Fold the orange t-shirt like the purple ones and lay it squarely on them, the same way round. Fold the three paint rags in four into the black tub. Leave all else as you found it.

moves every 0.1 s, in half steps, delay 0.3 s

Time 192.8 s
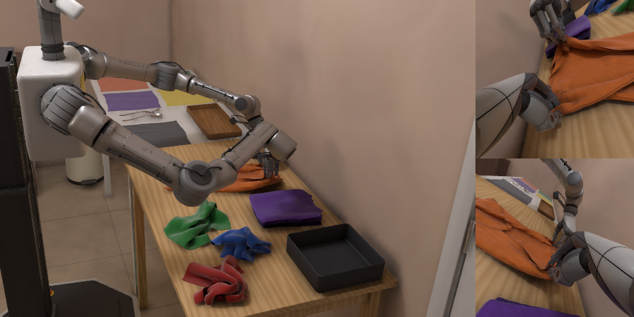C526 R536719671499598521494479598000t518546632i525562635m506562635r489557632e478678576 L534734721501600499436502577008t518457630i524435633m506431634r489431632e436661758

Rt500510496 L499500498t499496499i500504499m500503500r500503500
Rt500510496 L499500498t499496499m500503500r500503500
Rt500510496 L498498496t499495499i500504499m500503500
Rt500510496 Lt499495499r500502500
Rt500510496 L499500498t499495499i499505499m500502500r500502500
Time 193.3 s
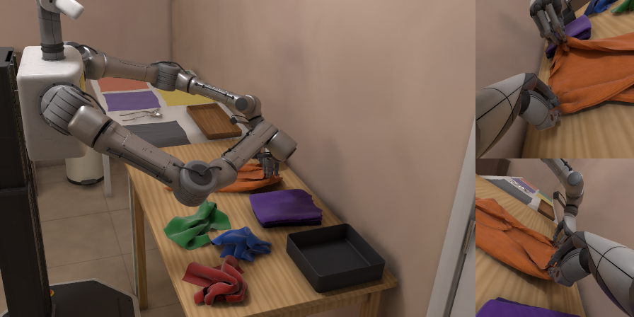C526 R536719671499598521494479598000t518546632i525562635m506562635r489557632e478678576 L534734721501600499436502577002t518455630i524438633m506435634r489436632e436661757

Rt500510496 L499500498t500494498m500503499r500502500
Rt500510496 L498500496t500494498i499506499r500502500
Rt500510496 L498500496t500493498
Rt500510496 Lt500492498i499506498m500502500r500502500
Rt500510496 L499500498t500492497m500503500
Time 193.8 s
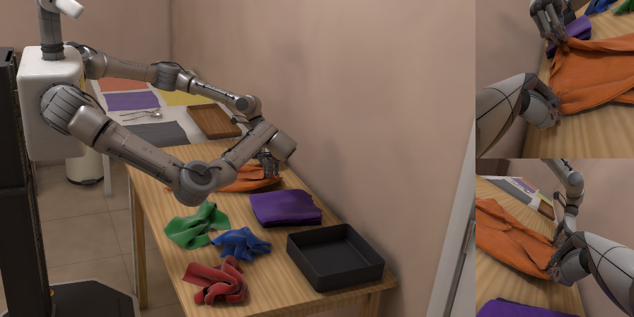C526 R536719671499598521494479598000t518546632i525562635m506562635r489557632e478678576 L535734720501600499436502577000t518454631i524439634m506438634r489439632e436661757

Rt500510496 Lt500491497i499507498
Rt500510496 Lt500491497m500503499r500501500
Rt500510496 Lt500491497
Rt500510496 Lt500490496i499508497m500503499r500502500
Rt500510496 Lt500490496
Rt500510496 Lt500490496
Rt500510496 L497500499t500490496m500503499
Rt500510496 L496492500t500490496
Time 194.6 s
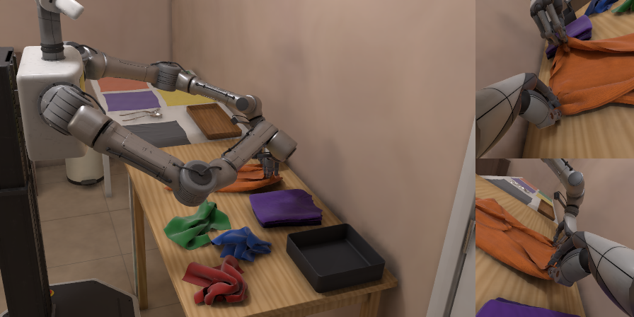C526 R536719671499598521494479598000t518546632i525562635m506562635r489557632e478678576 L535734720501600499436502577000t518455632i524439635m506440634r489443632e437661757

Rt500510496 L493484504501502502500t500490496
R497500499502500499500t500510496 L492476507t500490496m500503499
R496500500t500510496 L491472509502502499500t500490496
R496502500t500510496 L491472509502502499500t500490496
R496502502503500501500t500510496 L491474512501504502500t500490496
R496502502t500510496 L492480514t500490496
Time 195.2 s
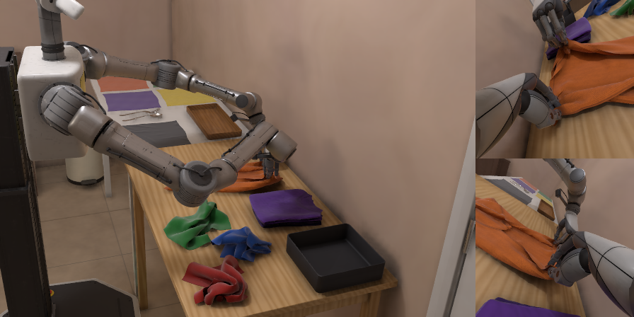C526 R536719671499598521494479598000t518546632i525562635m506562635r489557632e478678576 L534731722500600499437501577000t518455632i524439635m506440634r489443632e436659758

R496502502503500501500t500510496 L491486512500502500500t500490496
R496502502504500498500t500510496 L492492514500504500500t500490496
R496502502504500498500t500510496 L489496517497504499500t500490496
R497502504503500501500t500510496 L488498520497504499500t500490496
R497504504503500501500t500510496 L489498522496504497500t500490496
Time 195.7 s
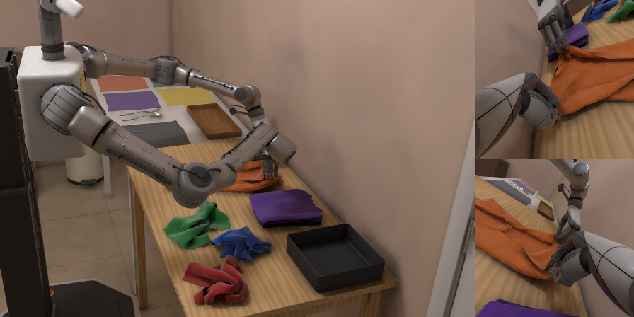C526 R536721672498597523494477597000t518546632i525562635m506562635r489557632e477679576 L532726725500600500439500579000t518455632i524439635m506440634r489443632e434657762

R496504505504498500500t500510496 L488498525495504496500t500490496
R494506506504498500500t500510496 L487498526494504497500t500490496
R495506507504498500500t500510496 L487498526494504497500t500490496
R495508507506498499500t500510496 L489498526493504495500t500490496
R493508508507498501500t500510496 L489500526493504495500t500490496
